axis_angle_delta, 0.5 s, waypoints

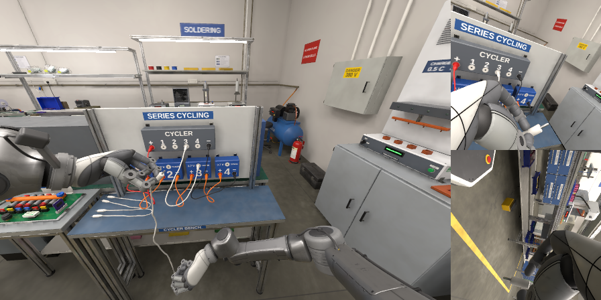R 470 158 652, 29 83 -47, -94 33 0, 12, tips 16 31 122, 18 71 124, 7 47 80, -11 43 72. L 449 133 1118, -6 -83 -56, -100 7 0, 0, tips 18 -40 122, 20 -61 123, 7 -47 73, -11 -44 65. Base. Camera 147 -5 1339, 90 -7 -44, -8 -100 0

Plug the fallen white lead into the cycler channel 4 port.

right position: 0.1 0.3 -0.1; rotation: -0.08 -0.93 -0.36 0.3; gripper: 1.2; thumb: 0.0 0.0 0.0; index: 0.0 0.0 0.0; middle: 0.0 0.0 0.0; ring: 0.0 0.1 -0.1
left position: 0.1 0.0 0.0; thumb: 0.0 -0.5 -0.2; index: 0.0 0.5 -0.2; middle: 0.0 0.0 0.0; ring: 0.0 0.0 0.0
base: 0.0 0.0 0.0
